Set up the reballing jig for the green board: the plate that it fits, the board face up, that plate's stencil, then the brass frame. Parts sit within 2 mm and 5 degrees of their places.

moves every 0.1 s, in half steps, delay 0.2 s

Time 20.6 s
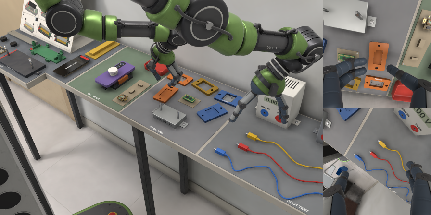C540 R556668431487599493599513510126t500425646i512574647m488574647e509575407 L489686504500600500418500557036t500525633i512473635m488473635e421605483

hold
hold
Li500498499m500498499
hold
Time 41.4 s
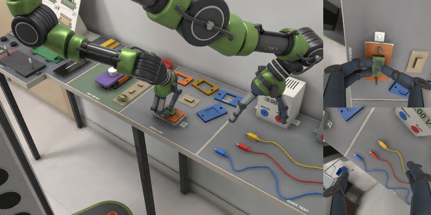C540 R556668431487599495598514510126t500425646i512574647m488574647e510575407 L492693472502600503564496577016t500517629i512484630m488484631e400609477

L498510501
L498510501
hold
L497504500
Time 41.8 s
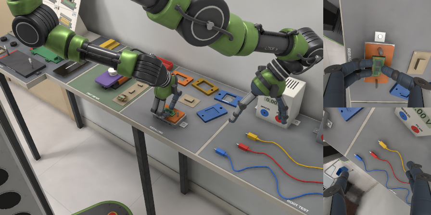C540 R556668431487599495598514510126t500425646i512574647m488574647e510575407 L491694472502600503564496577016t500517629i512484630m488484631e400609477

L497498500
hold
hold
hold
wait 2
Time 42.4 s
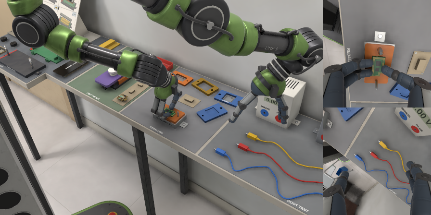C540 R556668431487599495598514510126t500425646i512574647m488574647e510575407 L492695472502600503564496577016t500517629i512484630m488484631e400609477

L497500500t500498499i500502499m500501499
Lt500500499i500501500m500501500
Lt500502500i500498500m500498500
L498498501t500503500i500497500m500497500
L498494501t500505500i500495500m500495500
L498490501t500508500i500492500m500491500
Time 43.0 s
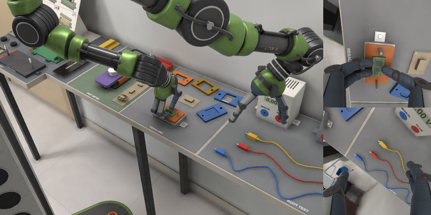C540 R556668431487599495598514510126t500425646i512574647m488574647e510575407 L491695472502600503564496577016t500517629i512484630m488484631e400609477

L497486500497500502500t500514502i500486502m500485502
L497482500493502505500t500512502
L498484501493502505500i500491501
L498488501495500503500t500504500m500497500
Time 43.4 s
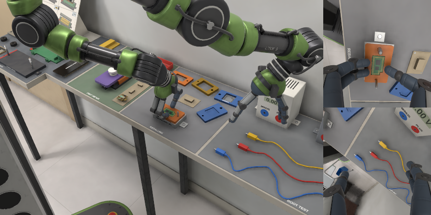C540 R556668431487599495598514510126t500425646i512574647m488574647e510575407 L492694472502600503564496577033t500525630i512476631m488476631e400609477

hold
hold
hold
hold
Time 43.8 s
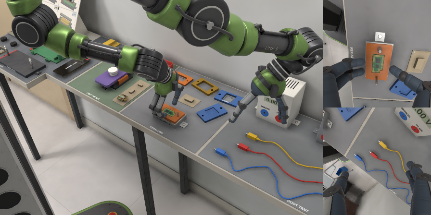C540 R556668431487599495598514510126t500425646i512574647m488574647e510575407 L491692472500600500564500576049t500534631i512467632m488467632e400609477

hold
L498482501
L499466508
L505458538
L512460572
L517474606500502500500
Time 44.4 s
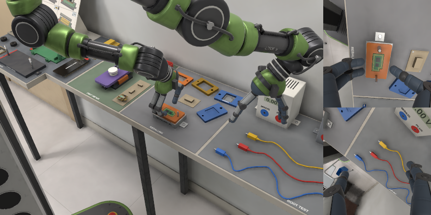C540 R556668431487599495598514510126t500425646i512574647m488574647e510575407 L492690472500600500564500577050t500534631i512467632m488468632e399609477

L522488627
L523504639502504499500
L525514642
L522524641502504499500
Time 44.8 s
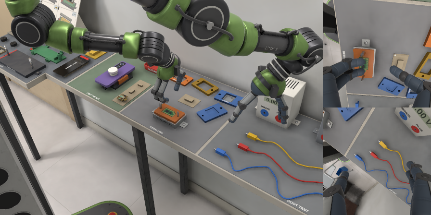C540 R556668431487599495598514510126t500425646i512574647m488574647e510575407 L494685485500600499565501576050t500534631i512467632m488468632e399609478

L523532639
L521534633502502499500
L520534624
L516528602
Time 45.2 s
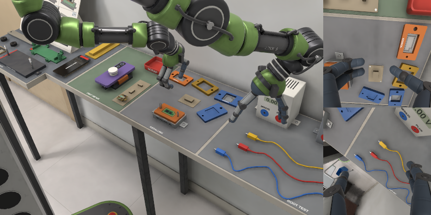C540 R556668431487599495598514510126t500425646i512574647m488574647e510575407 L499689510500600499566501575050t500534631i512467632m488468632e407608482

L510520576
L506512550
L502506530502502499500
L500504514
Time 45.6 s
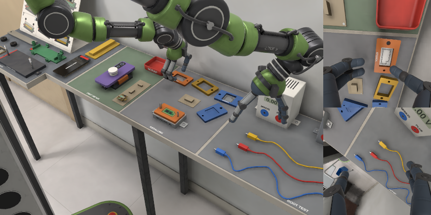C540 R556668431487599495598514510126t500425646i512574647m488574647e510575407 L502693525500600499567501575050t500534631i512467632m488468632e413607485

L500500507
hold
hold
hold
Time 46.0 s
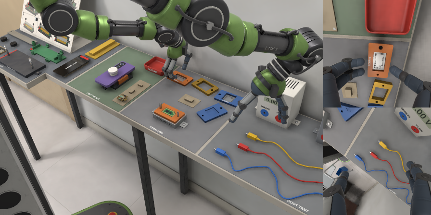C540 R556668431487599495598514510126t500425646i512574647m488574647e510575407 L502694528500600500567500574050t500534631i512467632m488468632e415607487

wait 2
L499510498
L502520499500498500500
L502528499
L502528499
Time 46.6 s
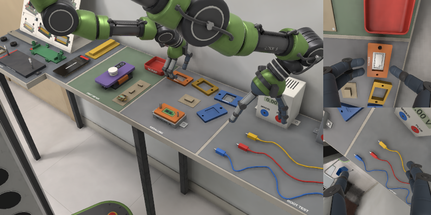C540 R556668431487599495598514510126t500425646i512574647m488574647e510575407 L502695529500600500567500574050t500534631i512467632m488468632e415607487

L500524500
L500516500
hold
hold
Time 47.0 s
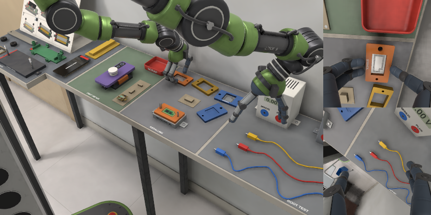C540 R556668431487599494598514510126t500425646i512574647m488574647e510575407 L503699529500600500567500575050t500534631i512467632m488468632e418606488

hold
hold
Li500505499m500504499
hold
hold
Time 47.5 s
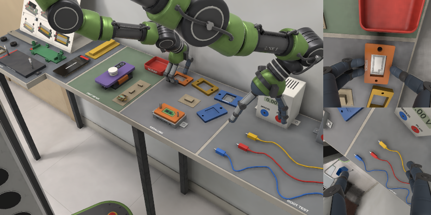C540 R556668431487599495598514510126t500425646i512574647m488574647e510575407 L503700529500600500567500575050t500534631i512467632m488468632e419606488

Lt500496499i500500499m500500499
Lt500495499
Lt500493498i500502499m500502499
Lt500495498
Lt500496498i500504499m500503499
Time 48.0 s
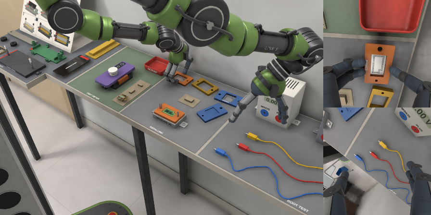C540 R556668431487599495598514510126t500425646i512574647m488574647e510575407 L503700529500600500567500575045t500532630i512470631m488469631e419606488

Lt500496499m500504499
Li500505499
Lt500495499m500505499
Lt500494498
hold
L496492498t500492497i500506498m500506498
L498476497
L494456482
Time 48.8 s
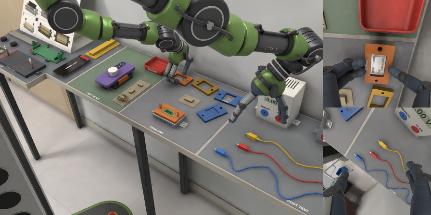C540 R556668431487599495598514510126t500425646i512574647m488574647e510575407 L503700529500600500567500575043t500530629i512470631m488470631e418606488

L492436454t500491497i500508498m500507498
L482434420t500490496m500508497
L477440389500498500500
L471452371t500489495i500509497m500509497
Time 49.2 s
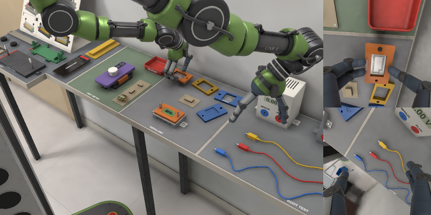C540 R556668431487599494598514510126t500425646i512574647m488574647e510575407 L502694525500600500567500575043t500530629i512470631m488470631e415607486

L470460359500496500500
L470470354t500487495i500510497
L468478353
L468488356498498501500t500486494i500511496m500510496
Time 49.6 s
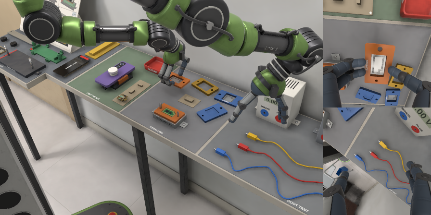C540 R556668431487599495598514510126t500425646i512574647m488574647e510575407 L498686505500600501566499575043t500530629i512470631m488470631e404609480

L470492359498498501500
L473498377t500485494i500512496m500512496
L478502400
L486506432t500484493i500513495
